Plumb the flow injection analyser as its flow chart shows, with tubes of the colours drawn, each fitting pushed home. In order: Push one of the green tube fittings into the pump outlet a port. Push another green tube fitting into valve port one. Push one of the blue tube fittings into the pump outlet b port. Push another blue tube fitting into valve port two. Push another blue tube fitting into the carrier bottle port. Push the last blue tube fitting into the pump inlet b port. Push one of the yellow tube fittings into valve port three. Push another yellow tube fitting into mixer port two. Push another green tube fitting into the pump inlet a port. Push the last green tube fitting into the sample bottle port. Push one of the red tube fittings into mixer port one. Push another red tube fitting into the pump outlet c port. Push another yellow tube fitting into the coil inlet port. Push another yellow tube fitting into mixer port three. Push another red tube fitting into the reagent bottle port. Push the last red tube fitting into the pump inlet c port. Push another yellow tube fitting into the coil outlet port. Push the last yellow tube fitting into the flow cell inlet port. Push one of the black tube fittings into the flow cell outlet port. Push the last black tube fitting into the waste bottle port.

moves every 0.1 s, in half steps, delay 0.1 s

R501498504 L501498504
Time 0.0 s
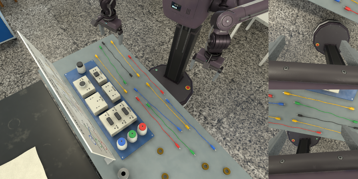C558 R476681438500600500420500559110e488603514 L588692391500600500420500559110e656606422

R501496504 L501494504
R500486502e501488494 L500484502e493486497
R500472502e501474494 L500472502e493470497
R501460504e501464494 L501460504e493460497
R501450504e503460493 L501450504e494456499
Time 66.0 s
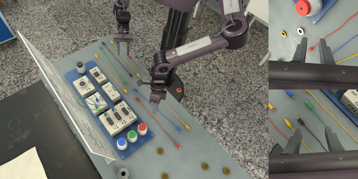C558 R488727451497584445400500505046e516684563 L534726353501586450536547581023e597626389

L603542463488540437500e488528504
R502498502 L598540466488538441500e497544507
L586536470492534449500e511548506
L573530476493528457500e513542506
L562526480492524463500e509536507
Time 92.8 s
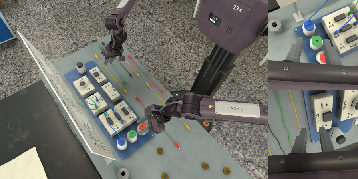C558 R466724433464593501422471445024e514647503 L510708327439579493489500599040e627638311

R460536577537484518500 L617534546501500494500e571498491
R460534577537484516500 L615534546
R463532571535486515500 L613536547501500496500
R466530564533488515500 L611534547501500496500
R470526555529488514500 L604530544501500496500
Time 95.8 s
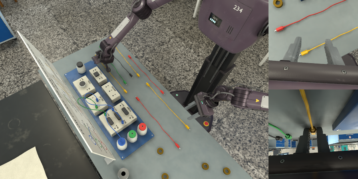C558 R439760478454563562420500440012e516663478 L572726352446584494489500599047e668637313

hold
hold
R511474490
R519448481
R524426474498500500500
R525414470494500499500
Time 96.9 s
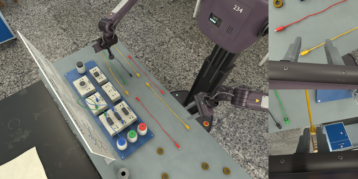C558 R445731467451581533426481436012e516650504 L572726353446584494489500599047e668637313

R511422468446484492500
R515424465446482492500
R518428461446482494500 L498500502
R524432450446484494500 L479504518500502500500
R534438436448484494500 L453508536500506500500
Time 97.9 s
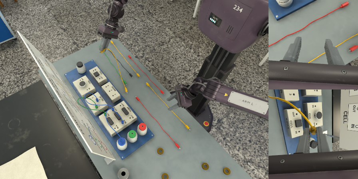C558 R462699433463575446438436455012e528619529 L548731369446584499497500600047e641650313

R569470398465488498500 L403514574500512500500e391538550
R567472400465488498500 L402516572500512500500e396532559
R561468403465490498500 L402516570500510500500e401524565
R550454421473492496500 L407512566500510500500e412516567
R536442446484494499500 L416510560500508502500e426510567
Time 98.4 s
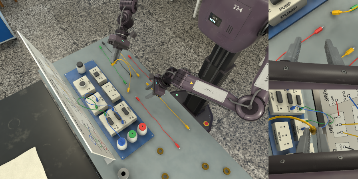C558 R479692406472555421439427471012e526626527 L520736390446584504507500600047e611660328

R522436472492496499500 L431510550500506502500e439504560
R511440492 L446508541500506500500e450502553
R504448499 L458504531500506500500e462500543
R504462499 L471502521500504502500e475498530
R504480499 L485502510
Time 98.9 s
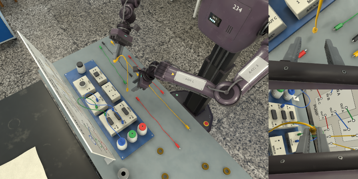C558 R482676400474551418439425474012e526624527 L503738402447584507513500599047e595662344

hold
hold
hold
L504498499
R502498502
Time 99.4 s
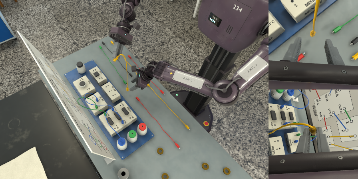C558 R482675400474551418439425473012e526623527 L501739403446584507513500599047e594662346

hold
hold
hold
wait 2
L492522499
L482544499
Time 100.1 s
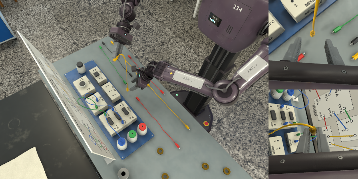C558 R482675400474551418439426473012e526623527 L501739403446584507513500599047e594662345

L482544499
L486532498
L496518499
hold
hold
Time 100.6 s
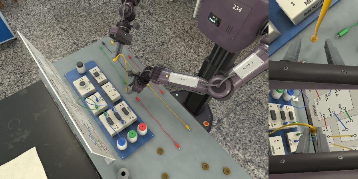C558 R482675400474551418439426473012e526623527 L497749403446584507513500599047e592664352

L504498497500500500460
L502498500500500500460
L502498502500500500460
L502498500500500500460
hold
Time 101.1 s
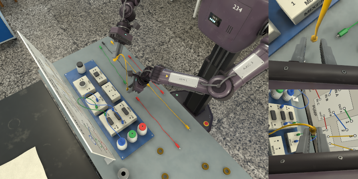C558 R482675400474551418439426473012e526623527 L497749403446584507513500599020e592664352

hold
L504498499
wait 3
R504508485499508494500 L504468499
R501520467500514486500 L504434499e495478479
R501528453500520478500 L502408498e494470473
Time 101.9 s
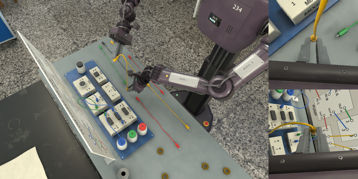C558 R482676399473551418437427475012e526625526 L497746403446584507513500599011e592663351

R499534445502524473500 L505392491e495470470
R498540438503528469500e466576428 L515390469500498500500e507470458
R499544431503530467500 L527402441500494500500e520472448
R501546429503532467500 L537430413500490500500
R501546429502532465500 L546456393500488498500
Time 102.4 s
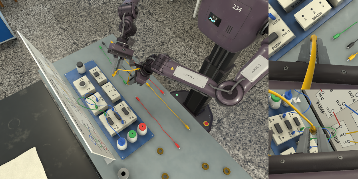C558 R481687384470559426416447492012e517645510 L499720396446584506511500599011e594656339

R499544431502532465500 L550474385500486498500
R497544434501532467500 L552484382500486500500e567484441
R498540439501528469500 L550488385500486500500e570480444
R499536445501526471500 L549486387500486498500e569480452
R501532453502522475500 L546488395500488498500e565482461
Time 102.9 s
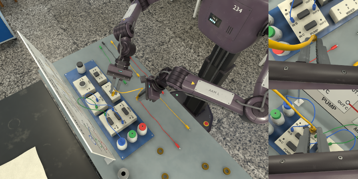C558 R479699364470570436405477518012e514658485 L512712365446584500499500600011e612652322

R502528459501520480500 L544490406500490500500e560482470
R501522465501518482500 L536490419500492500500
R499518470499514484500 L530490432500492500500
R500514478500510488500 L522494450500494500500
R502510486501508492500 L515494467500496500500
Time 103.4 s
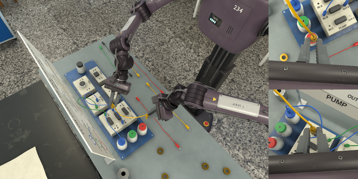C558 R479707353474577441407496535012e515662468 L522710340447584495489500599011e629647314

R499504494 L510496484
hold
R501498504
L500498502
hold
